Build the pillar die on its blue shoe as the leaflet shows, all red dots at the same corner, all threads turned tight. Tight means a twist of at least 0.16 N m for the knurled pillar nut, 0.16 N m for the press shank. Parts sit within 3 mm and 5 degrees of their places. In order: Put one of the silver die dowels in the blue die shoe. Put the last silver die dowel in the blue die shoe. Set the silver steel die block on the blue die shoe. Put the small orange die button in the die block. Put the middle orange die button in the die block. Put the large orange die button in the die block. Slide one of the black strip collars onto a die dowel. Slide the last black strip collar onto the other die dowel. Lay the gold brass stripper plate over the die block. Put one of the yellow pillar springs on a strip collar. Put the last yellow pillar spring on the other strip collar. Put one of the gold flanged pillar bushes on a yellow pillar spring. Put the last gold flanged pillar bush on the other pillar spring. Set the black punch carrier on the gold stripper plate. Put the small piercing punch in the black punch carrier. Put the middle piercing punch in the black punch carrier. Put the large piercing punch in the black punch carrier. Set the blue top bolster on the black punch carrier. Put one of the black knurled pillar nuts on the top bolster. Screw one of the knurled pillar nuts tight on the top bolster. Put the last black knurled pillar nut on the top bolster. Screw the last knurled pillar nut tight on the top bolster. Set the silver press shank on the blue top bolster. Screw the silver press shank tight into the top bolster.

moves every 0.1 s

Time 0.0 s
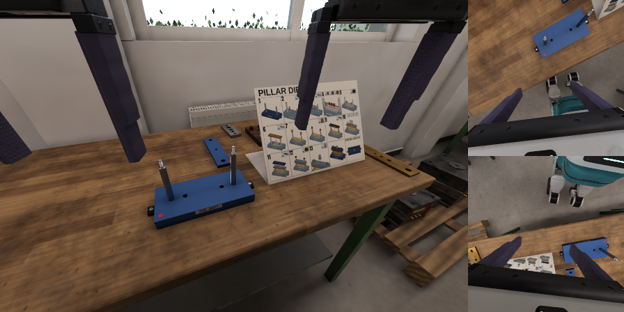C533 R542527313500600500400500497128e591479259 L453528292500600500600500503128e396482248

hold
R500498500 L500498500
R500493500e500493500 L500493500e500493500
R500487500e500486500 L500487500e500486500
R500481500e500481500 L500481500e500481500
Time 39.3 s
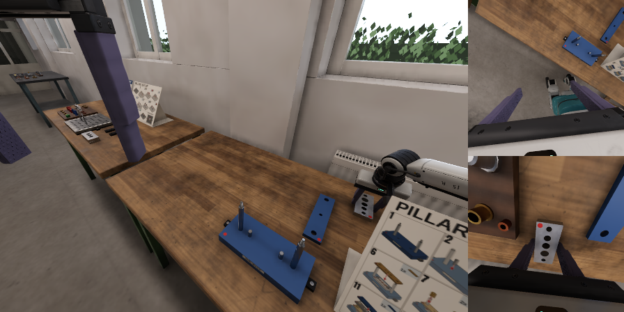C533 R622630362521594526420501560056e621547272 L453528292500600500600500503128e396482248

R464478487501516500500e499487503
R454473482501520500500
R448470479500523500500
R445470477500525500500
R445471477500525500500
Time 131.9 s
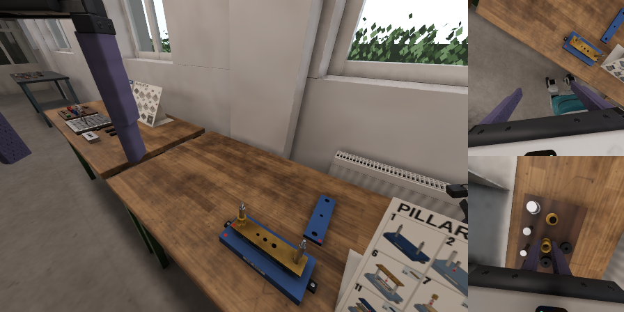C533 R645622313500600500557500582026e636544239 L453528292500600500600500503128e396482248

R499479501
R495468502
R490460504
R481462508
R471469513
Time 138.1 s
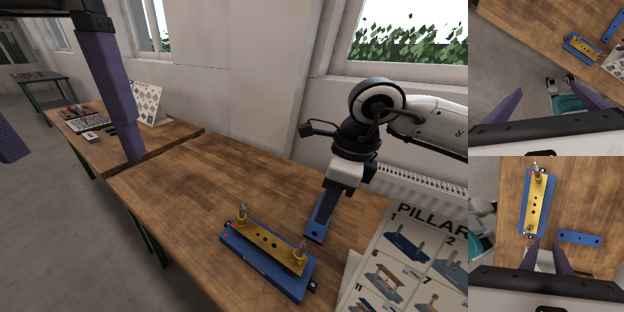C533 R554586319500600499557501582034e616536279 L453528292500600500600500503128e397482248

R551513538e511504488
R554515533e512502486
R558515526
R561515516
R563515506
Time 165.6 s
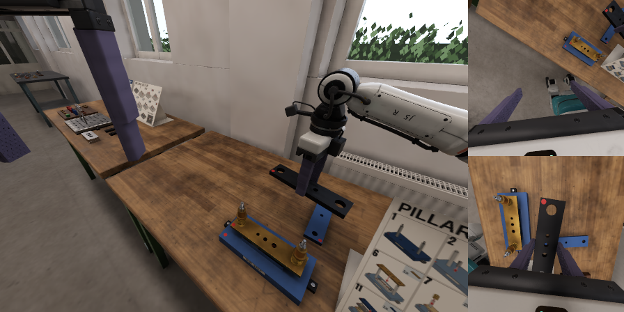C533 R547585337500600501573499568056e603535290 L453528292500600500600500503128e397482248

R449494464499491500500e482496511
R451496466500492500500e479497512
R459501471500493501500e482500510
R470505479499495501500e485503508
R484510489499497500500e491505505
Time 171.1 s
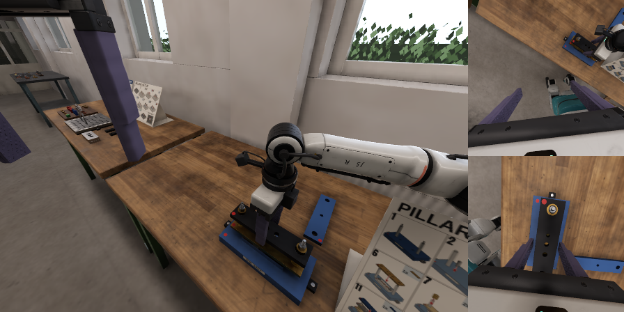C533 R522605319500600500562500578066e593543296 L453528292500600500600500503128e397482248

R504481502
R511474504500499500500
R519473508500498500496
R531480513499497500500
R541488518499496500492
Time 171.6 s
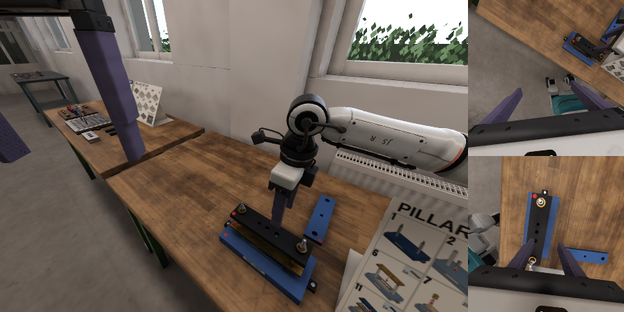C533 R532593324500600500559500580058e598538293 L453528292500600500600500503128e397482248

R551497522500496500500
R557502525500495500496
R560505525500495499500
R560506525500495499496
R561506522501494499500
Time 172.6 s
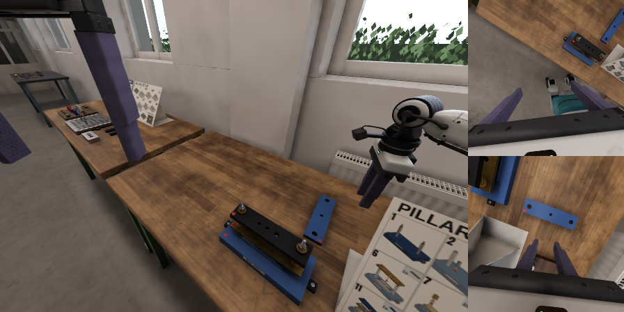C533 R595598339499600500543501590041e623541271 L453528292500600500600500503128e396482248

R559506474500494499500
R555505468500494499496
R550505462500494500500
R547505456500494500496
R545506453499495499500
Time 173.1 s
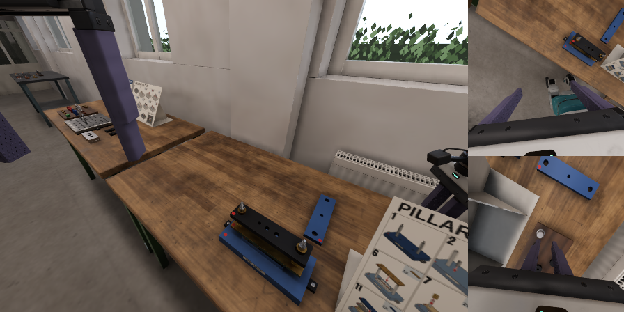C533 R627601318500600501531500595029e635541247 L453528292500600500600500503128e397482248

R543505453499495499497
R542505454500495500500
R540505455500495500500
R535504461499496500500
R527504470499497500500
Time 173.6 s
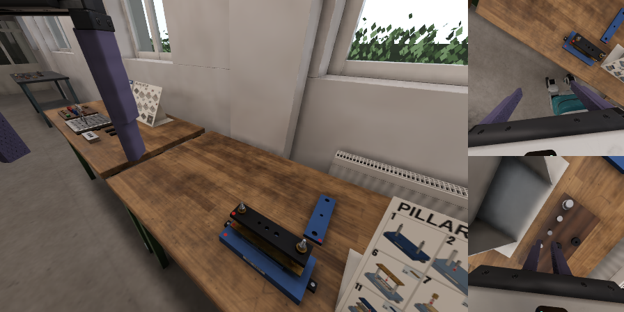C533 R648603296500600500522500597026e637540222 L453528292500600500600500503128e397482248

R517506482
R508508491500499500497
R503509497
R500507500
hold
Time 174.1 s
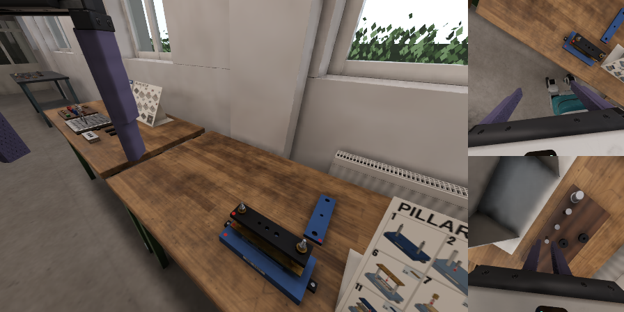C533 R651607292500600500521500598023e637539218 L453528292500600500600500503128e397482248

R500501500
hold
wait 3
R500508501
R500516502499500500500
R500519502
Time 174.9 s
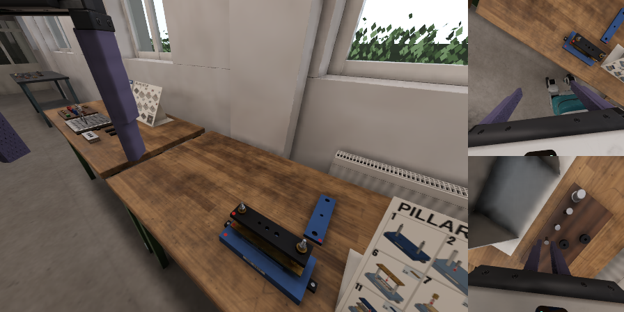C533 R652611292500600500521500598023e637540219 L453528292500600500600500503128e397482248

R500516501500500500477
R501509500
hold
R500500500
hold
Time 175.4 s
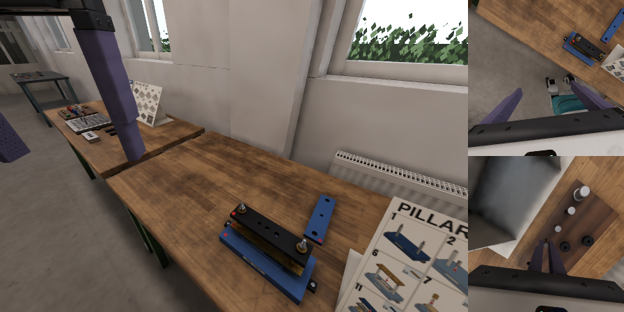C533 R652615292500600500521500598012e637540219 L453528292500600500600500503128e397482248

hold
R500498500
R500491500
R500481500
R498472501
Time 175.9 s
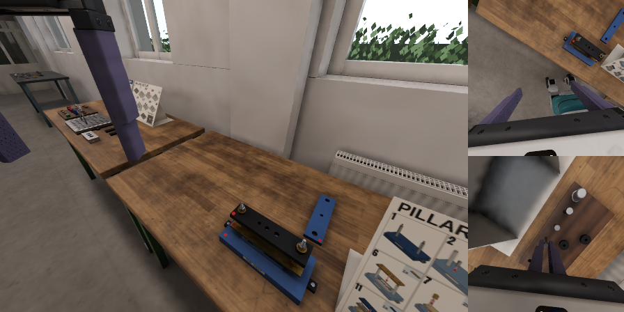C533 R652611292500600500521500598012e637539219 L453528292500600500600500503128e397482248

R494466504
R486466510
R477470516
R466477524
R457484530
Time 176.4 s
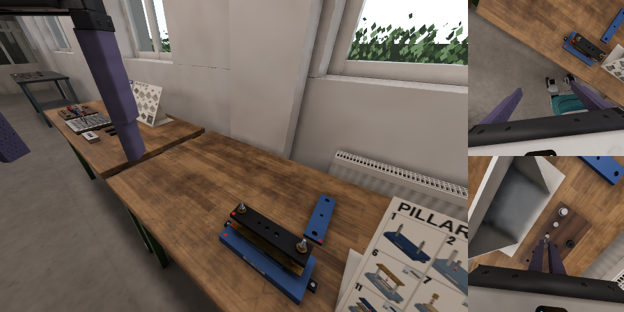C533 R639594301500600500521500598012e638540225 L453528292500600500600500503128e397482248

R451490535
R448493537500500500500e495501542
R446494536e492497544 Le499499500
R445494535
R443494531
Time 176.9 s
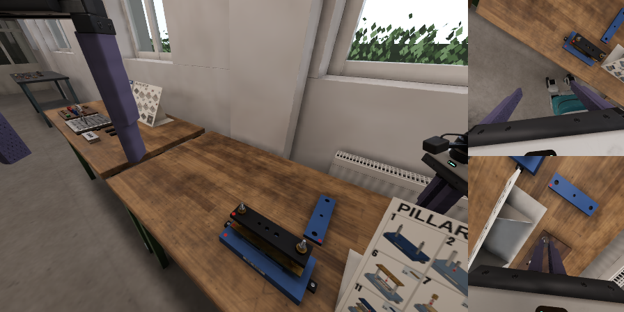C533 R610590320501600499521500598012e634540249 L453528292500600500600500503128e396482248

R441494527
R440494522
R438493518
R437493513e476494537
R436493508e474492535
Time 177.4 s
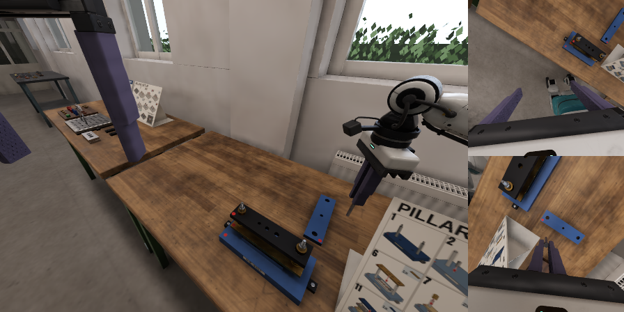C533 R576586330501600499521500598012e623538271 L453528292500600500600500503128e397482248

R436494502
R435494498
R436494494e468485528
R436494492e467482525
R437493491
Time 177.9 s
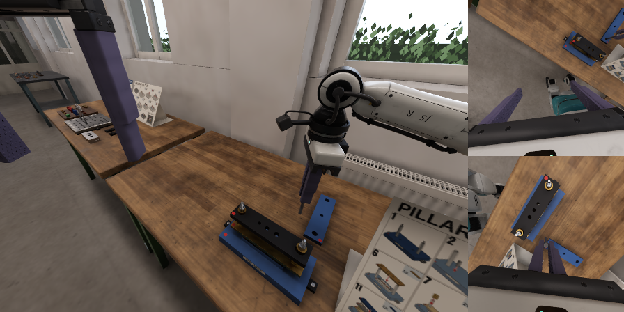C533 R544583328501600500521500598012e605532288 L453528292500600500600500503128e397482248

R438494491
R446495492
R456496493
R471499496
R484503498
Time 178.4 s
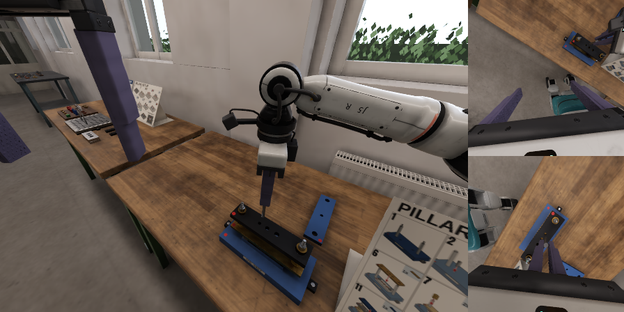C533 R517581324501600500521500598012e587529298 L453528292500600500600500503128e397482248

R493506499
R498507500
R500505500
R501503500
hold
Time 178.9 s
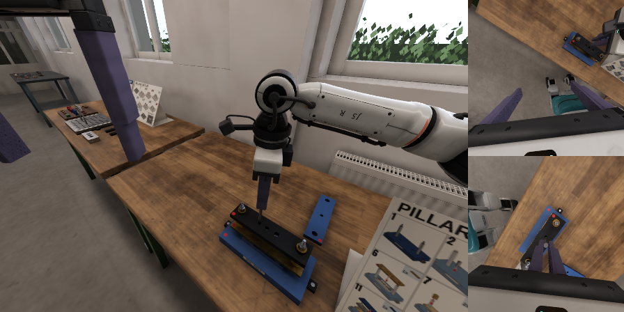C533 R516584323500600500521500598012e586531298 L453528292500600500600500503128e397482248

hold
R500500500
hold
R500501500
R500505500
R500509499
R500509499
R500507500
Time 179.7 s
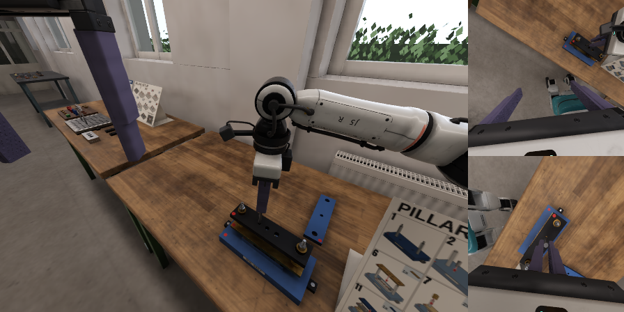C533 R516587323500600500521500598012e586532298 L453528292500600500600500503128e397482248

R500506500
R500505500
R500503500
hold
hold
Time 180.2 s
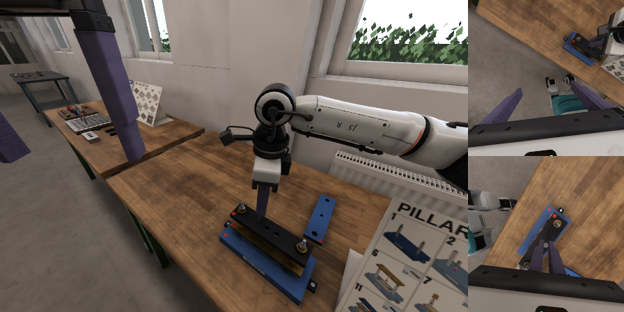C533 R516589323500600500521500598012e586533298 L453528292500600500600500503128e397482248

R500510500
R500520500
R500526500
R500525500
R500520500
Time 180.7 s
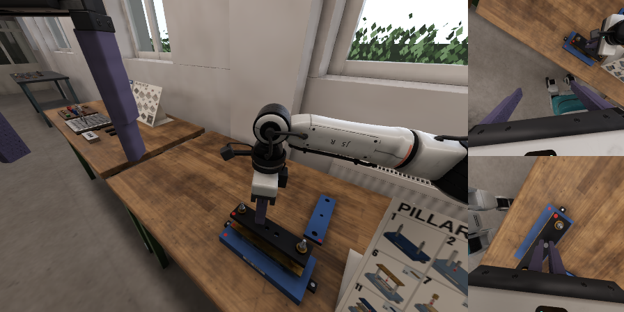C533 R516598323500600500521500598012e587538298 L453528292500600500600500503128e397482248

R500512500500500500510
R500506500500500500509
hold
hold
R500498500
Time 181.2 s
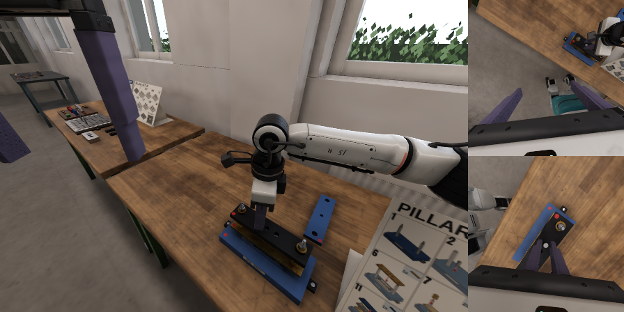C533 R516603323500600500521500598021e587540298 L453528292500600500600500503128e397482248

R502491500
R506483501
R516479504
R528481507
R542487509
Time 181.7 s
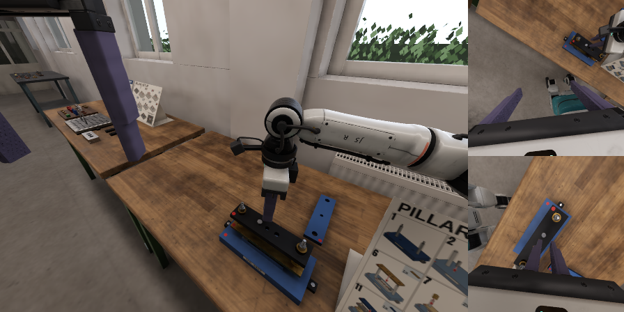C533 R523595325500600500521500598021e592536296 L453528292500600500600500503128e397482248

R554493512
R560498513e538498476
R561501513
R561501512
R562500509
